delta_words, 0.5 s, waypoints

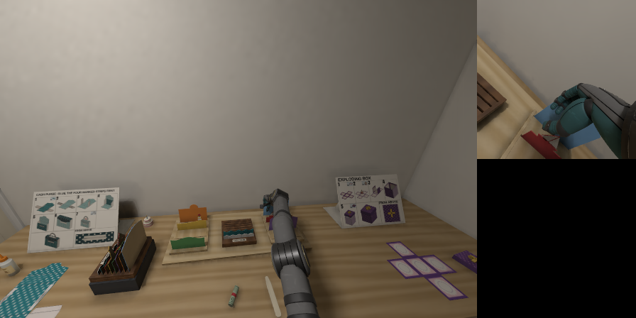R 160 603 737, -2 99 17, -11 -17 98, 24, tips 13 21 105, 18 58 105, 4 58 105. Base. Camera 744, 0 38 92, 100 0 0

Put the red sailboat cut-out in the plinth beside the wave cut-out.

R right 2 away 1 close 1t500500500i500500500m500500500 B501405499
